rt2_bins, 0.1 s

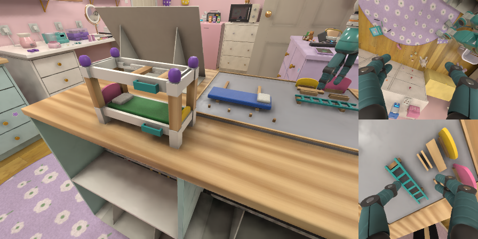R 164 -727 872, 2 0 -100, -22 -98 -1, 71, tips 0 -44 146, 12 43 147, -12 43 147. L 300 389 1097, 0 0 -100, -76 -65 0, 112, tips 0 66 145, 12 -64 147, -12 -64 147. Base. Head -46 35. Camera 170 -63 1057, 57 -59 -57, -72 -70 0

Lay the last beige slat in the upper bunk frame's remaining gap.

0 131 122 128 128 128 104 111 128 128 128 128 128 128 128 128 128 128 128 128 128 128 128 27 128 128 128 128 128 128 128 128 128 128 128 128 128 128
